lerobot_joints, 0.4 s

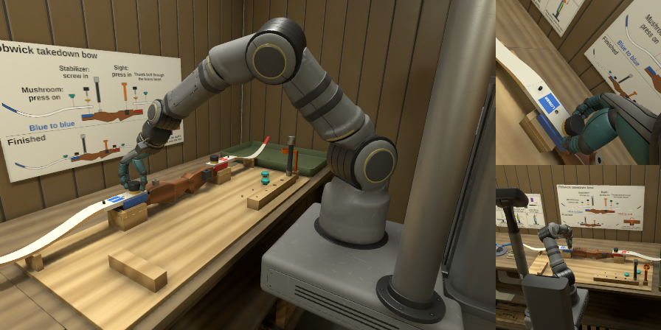R joints -48 38 -44 94 47 26 -27, 580 139 109, -3 0 -100, 99 14 -3, 34, tips 13 16 104, 20 63 105, 6 63 105. Torso joints 580. Base. Camera -30 578 388, 50 -82 -29, -85 -53 3
{"j1.pos": -48.1, "j2.pos": 38.3, "j3.pos": -43.7, "j4.pos": 94.3, "j5.pos": 47.5, "j6.pos": 25.9, "j7.pos": -26.6, "grip.pos": 42, "thumb_x.pos": 12.9, "thumb_y.pos": 16.1, "thumb_z.pos": 104.4, "index_x.pos": 20.2, "index_y.pos": 62.5, "index_z.pos": 105.1, "middle_x.pos": 5.6, "middle_y.pos": 62.6, "middle_z.pos": 105.3, "t1.pos": 580.5, "forward.pos": 0.0, "left.pos": 0.0, "turn_left.pos": 0.0}

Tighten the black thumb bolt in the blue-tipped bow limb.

{"j1.pos": -15.0, "j2.pos": 43.7, "j3.pos": -16.4, "j4.pos": 73.5, "j5.pos": 54.1, "j6.pos": 58.4, "j7.pos": -91.4, "grip.pos": 41, "thumb_x.pos": 12.6, "thumb_y.pos": 15.8, "thumb_z.pos": 104.5, "index_x.pos": 20.1, "index_y.pos": 62.1, "index_z.pos": 105.0, "middle_x.pos": 5.6, "middle_y.pos": 62.3, "middle_z.pos": 105.3, "t1.pos": 580.6, "forward.pos": -0.1, "left.pos": 0.0, "turn_left.pos": 0.0}
